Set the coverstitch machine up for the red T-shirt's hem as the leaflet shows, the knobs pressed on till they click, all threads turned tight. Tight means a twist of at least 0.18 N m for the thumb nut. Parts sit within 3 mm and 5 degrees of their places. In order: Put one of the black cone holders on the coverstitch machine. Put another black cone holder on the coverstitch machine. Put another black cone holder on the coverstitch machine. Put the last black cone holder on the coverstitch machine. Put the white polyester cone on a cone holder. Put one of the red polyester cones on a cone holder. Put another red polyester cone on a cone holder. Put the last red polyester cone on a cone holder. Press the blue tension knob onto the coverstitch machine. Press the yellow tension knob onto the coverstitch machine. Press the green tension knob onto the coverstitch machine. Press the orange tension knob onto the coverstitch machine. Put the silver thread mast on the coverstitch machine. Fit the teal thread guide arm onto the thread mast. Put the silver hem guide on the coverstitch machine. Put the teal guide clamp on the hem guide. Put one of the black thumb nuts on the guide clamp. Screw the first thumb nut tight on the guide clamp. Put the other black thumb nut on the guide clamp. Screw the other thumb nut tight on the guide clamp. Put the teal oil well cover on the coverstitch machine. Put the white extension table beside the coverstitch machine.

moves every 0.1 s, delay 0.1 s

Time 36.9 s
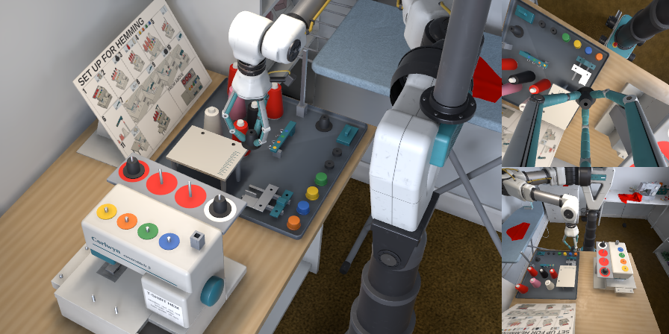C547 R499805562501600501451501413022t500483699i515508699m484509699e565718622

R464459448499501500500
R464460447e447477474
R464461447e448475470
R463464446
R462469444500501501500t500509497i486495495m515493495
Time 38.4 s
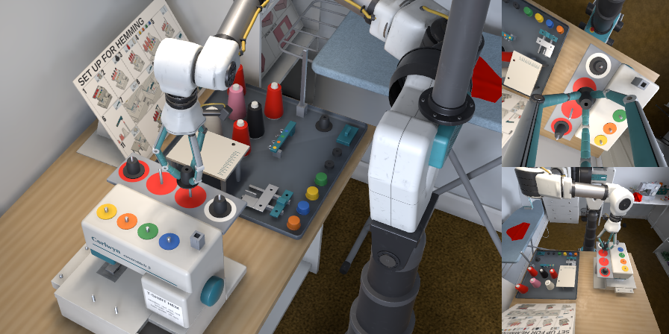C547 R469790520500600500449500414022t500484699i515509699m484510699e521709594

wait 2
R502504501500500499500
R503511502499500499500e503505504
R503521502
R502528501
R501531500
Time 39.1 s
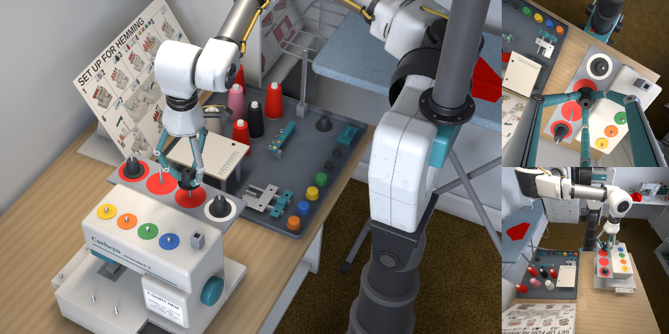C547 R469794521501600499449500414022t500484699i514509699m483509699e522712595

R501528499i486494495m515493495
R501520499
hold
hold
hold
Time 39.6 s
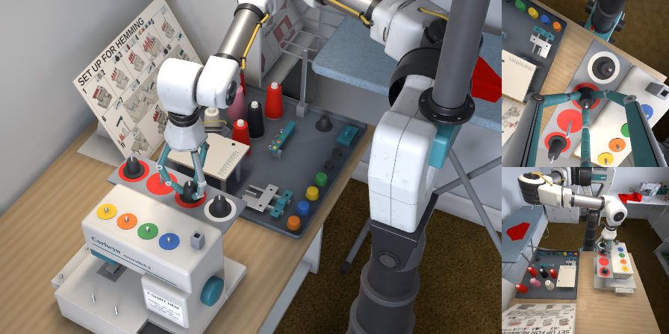C547 R469803521501600499449500414022t500484699i515509699m484510699e521716595

hold
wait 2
Rt500504499i493497498m508496498
R500499498500499499500t500499500i500500501m500500501
R500499498500500499500i501500500m499500500
Rt500498500i501501500m499501500
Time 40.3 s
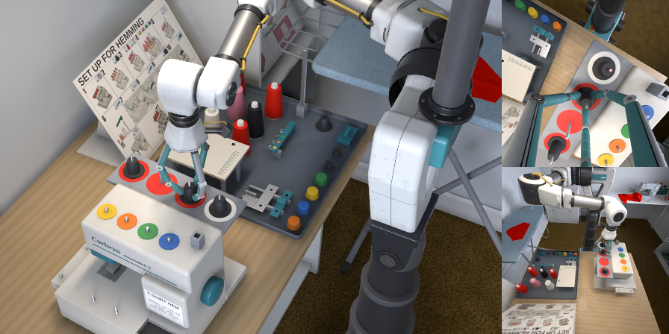C547 R469803521501600499450500413025t500482699i516510700m482511700e521716595

R501499498500501500500t500498500i501501499m499501499
R501496499t500498500i502501500m498501500
R501489499t500497500i503502500m497502500
R500480499t500497500i503502500m498501500
R500471499t500497500i503501500m499500500
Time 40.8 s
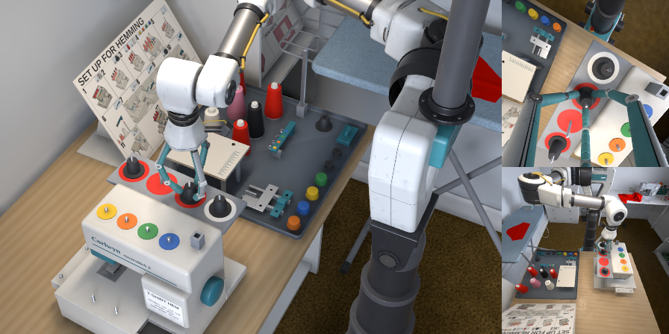C547 R469801521502600499449500414033t500478699i519512699m479513700e522715595

R502466501t500497501i502501500m499500500e506479504
R510466512
R520470525t500498500i501500500
R530480540i501500500
R537492550
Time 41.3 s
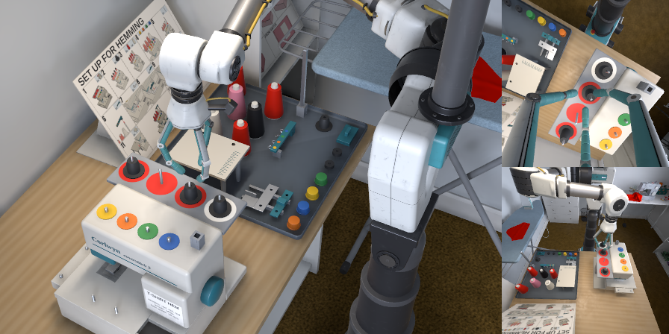C547 R474789527501600499449499414037t500475699i522512699m478513700e528708601

R540504556501499500500
R541512557e560507540
R541517556
R541520554
R540524553
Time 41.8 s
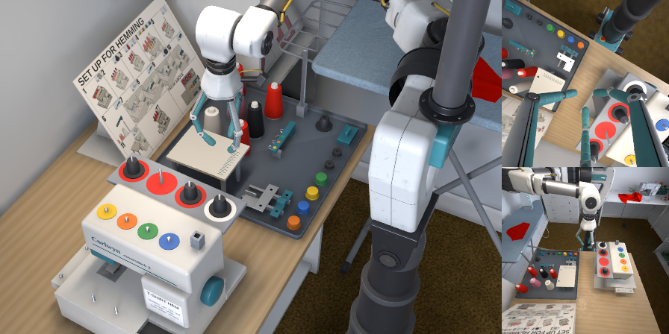C547 R492794553501600499450499414038t500475699i522513699m478513700e552711617

R540527553
R539529553501499500500
R539530552e569517517
R538531551e566515512
R538532551e565514507
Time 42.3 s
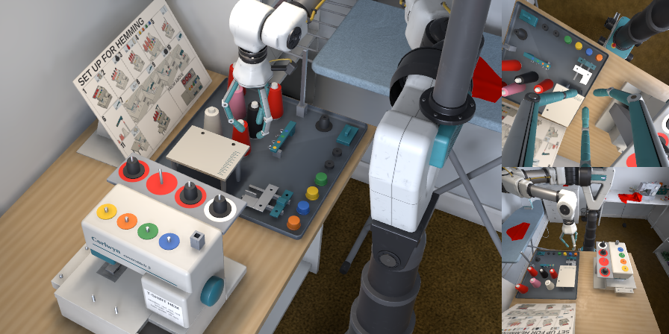C547 R505805572501600499451500413038t500475699i522513699m478513700e579718625

R538533551501499500500
R538533551
R538532552
R538532552
R538531552501499500500
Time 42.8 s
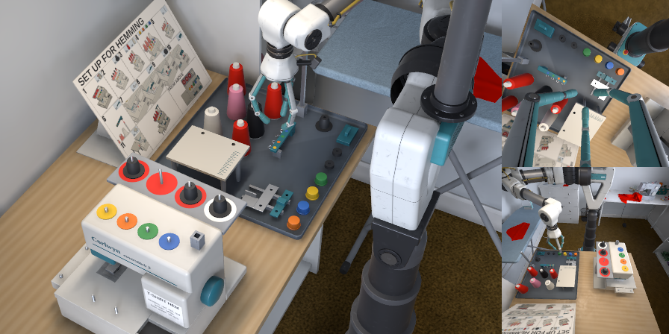C547 R520819593501600499451500413038t500475699i522513699m478513700e603724625

R538531552
R538530553
R538530553
R538530553
R538530553501499500500
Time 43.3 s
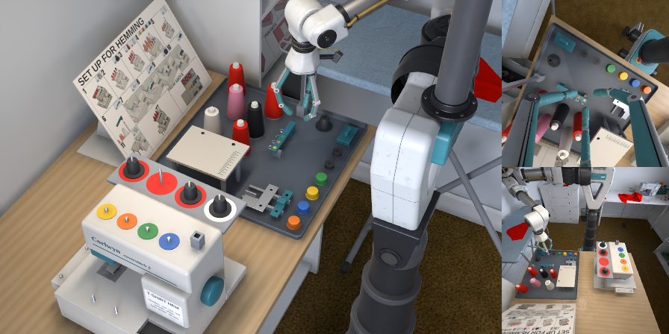C547 R537833617501600499452500412038t500475699i522513699m478513700e620725622

R537531552
R537533551
R534536547
R530539541
R522537529
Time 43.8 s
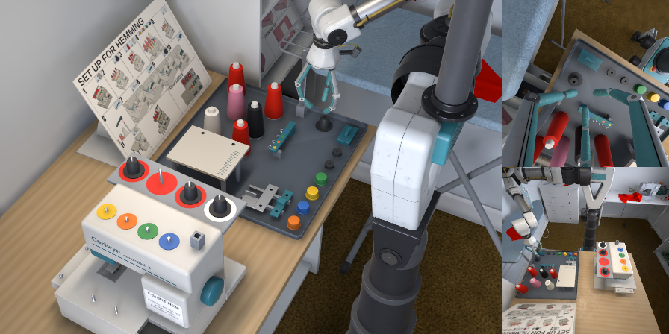C547 R550846635501600500453500412038t500475699i522513699m478513700e627725619

R513531517
R506520507
hold
hold
hold
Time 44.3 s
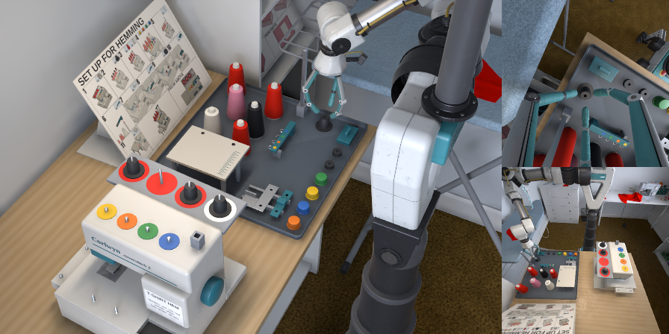C547 R553854640501600500453500412038t500475699i522513699m478513700e625727620

hold
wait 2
R499505498500499501500
R498512498
R498521499
R498525499t500502500i498499500m502498500
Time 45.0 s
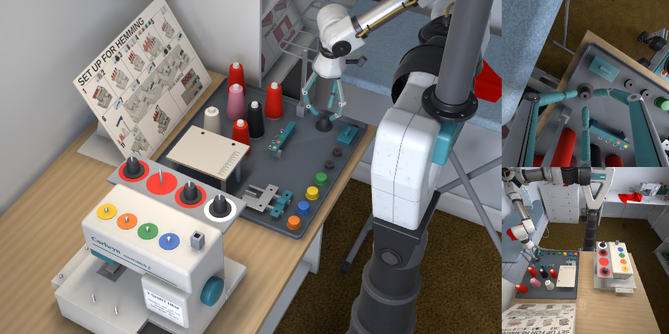C547 R552858640500600500454500411038t500475699i522513699m478513700e623728620

R499524499t500504500i496498500m504497500
R500520498t500504500i496498500m504497500
Rt500504500i496498500m504498500
Rt500504500i496498500m504498500
R501501499t500504500i496497500m504498500
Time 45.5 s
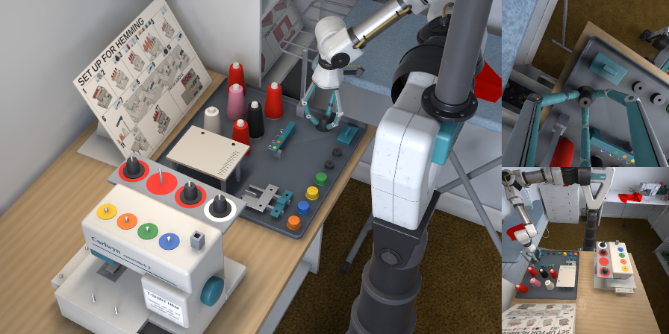C547 R552865640500600500454500411025t500481699i517510700m484509700e619731621

Rt500501500i498499499m502499499
Rt500504498i493496497m507496497
Rt500508497i488493495m512493495
Rt500510497i486492495m514492495
hold
R500493498
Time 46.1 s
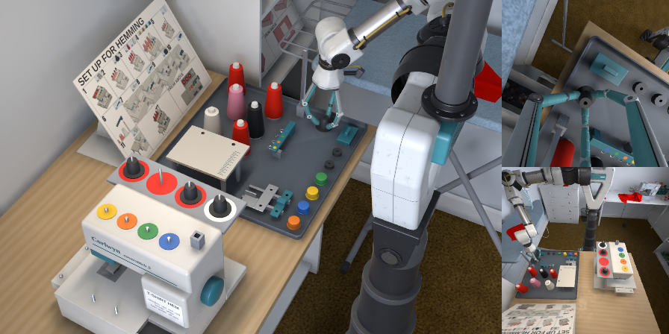C547 R552866640500600500454500411022t500482699i516509699m485508699e619731621

R499484498m513494496
R494471492
R487459483
R476453471
R468452462
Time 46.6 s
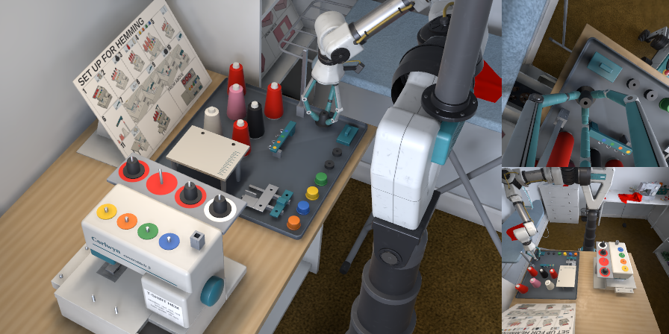C547 R550857637500600500454500411023t500482699i516509699m485508699e623728621

R462454455
R459457451
R457459450499501500500
R456461449e471498508
R456462449
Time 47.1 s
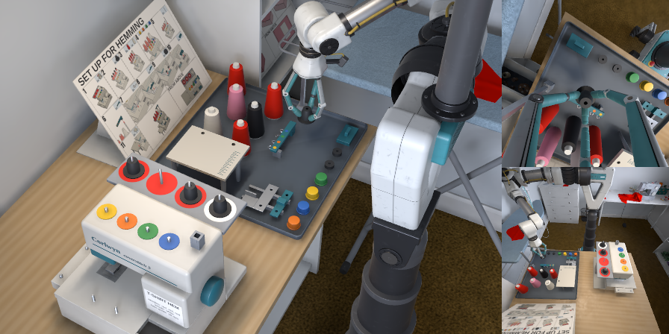C547 R534840620500600500453500412022t500482699i516509699m485508699e616728622

R456462448500501500500
R457462448
R457462448
R456461449500501500500
R457461449
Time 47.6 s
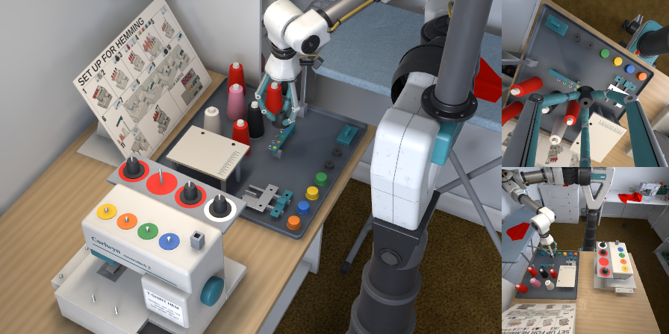C547 R515823598500600500452500412022t500482699i515509699m485508699e599727625

R456460449e445492500
R457461449e445489498
R457461449500501500500e443487495
R457461449e442484492
R457460449
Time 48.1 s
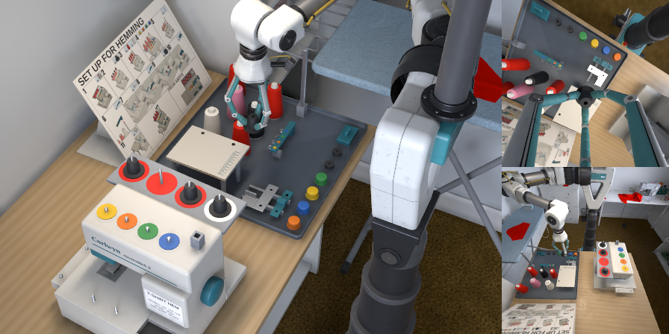C547 R499810580500600500451500413022t500482699i515509699m485508699e575723624

R457460449499501500500
R457460449m514494495
R457462449
R456463448
R455465448500501501500
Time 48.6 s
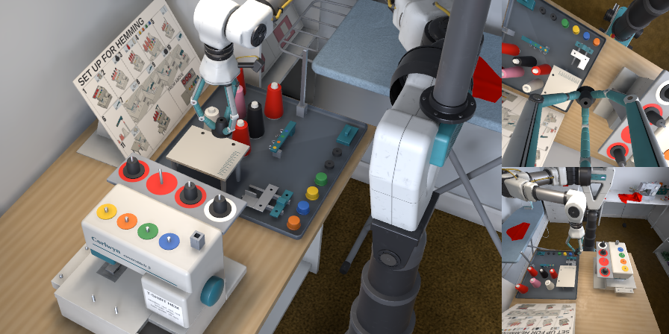C547 R481795560500600500450500413022t500482699i516509699m485508699e550716616

R454468447e444482465
R453472445e445484461
R453481445e447488458
R455494446e450496456
R462508455
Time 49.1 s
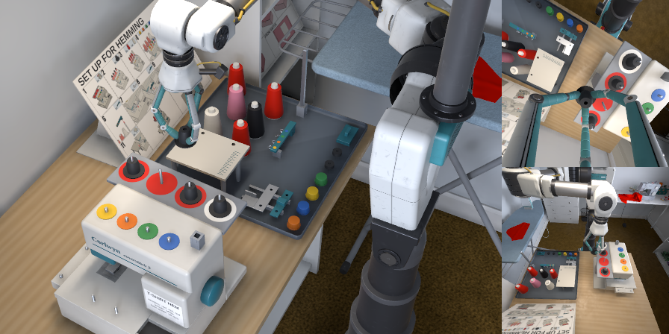C547 R462784540500600500450500414022t500482699i516509699m485508699e527711600

R474518469
R486519483
R495513493
hold
hold
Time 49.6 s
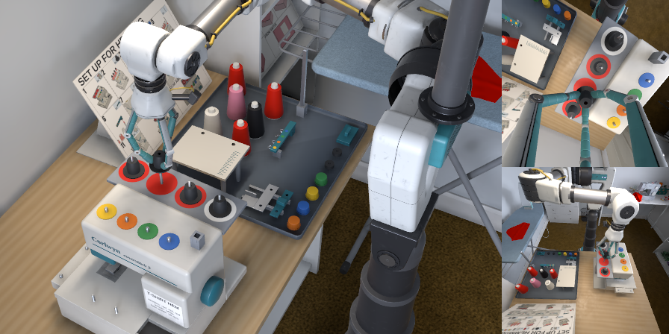C547 R453789530500600500450500414022t500482699i516509699m485508699e520714593

hold
hold
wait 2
R499505499
R498513500
R498523500
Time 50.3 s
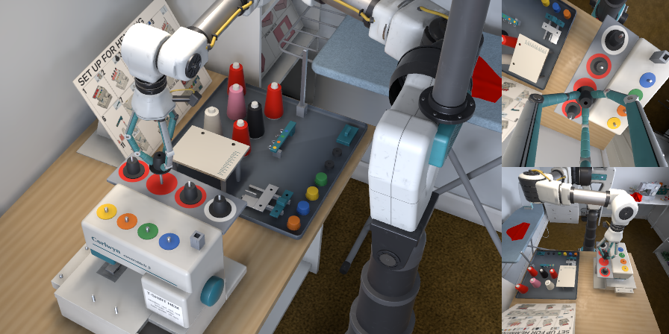C547 R453792530499600500450499414022t500482699i516509699m485508699e520715593

R499529500
R500531499
R501529499501501500500
R501521498
hold
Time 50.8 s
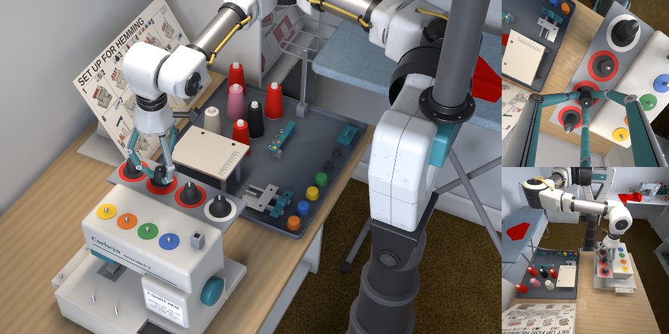C547 R453802530500600500449500414022t500482699i516509699m485508699e519721593

R501503498500500500500
hold
R501499499
hold
Rt500505499i493496498m507497498
R500499499500499500500t500501500i500500501m500500501
Rt500499500i501500500m499500500
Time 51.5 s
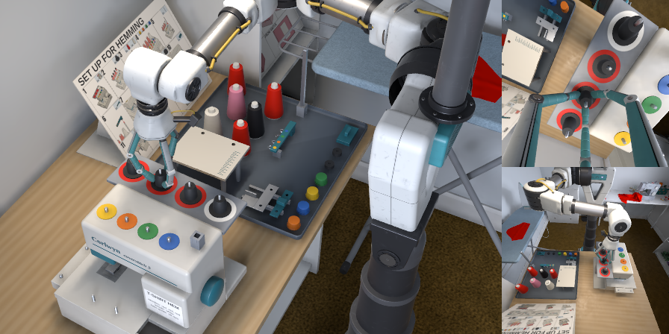C547 R453803530500600500449500414024t500482699i516510699m485509699e519722593

Rt500498500i501501500m499501500
R500499498500501500500i501501499m499501499
R501498498t500497500i502501500m498501500
R501493498t500498500i502501500m498501500
R501485498t500498500i502501500m497502500
